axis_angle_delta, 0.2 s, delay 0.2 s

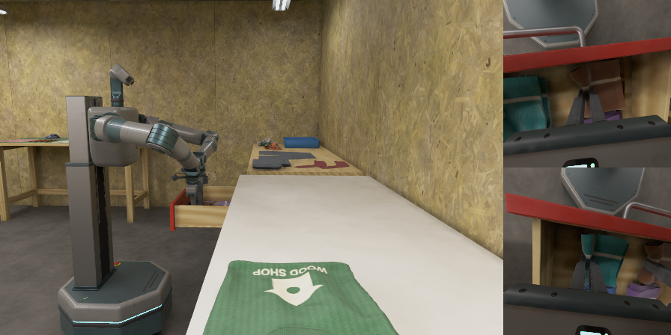R 468 -148 693, -1 20 -98, 0 98 20, 9. L 467 47 693, 0 20 -98, 0 98 20, 12. Base. Camera 781 -1885 1206, -2 99 -16, 100 2 0

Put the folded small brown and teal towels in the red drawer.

right position: -0.1 -0.5 -0.9; rotation: -1.00 -0.04 0.00 2.5; gripper: 0.6
left position: 0.0 -0.5 -0.8; rotation: -0.99 -0.12 0.01 2.4; gripper: 0.6
base: 0.0 0.0 0.0
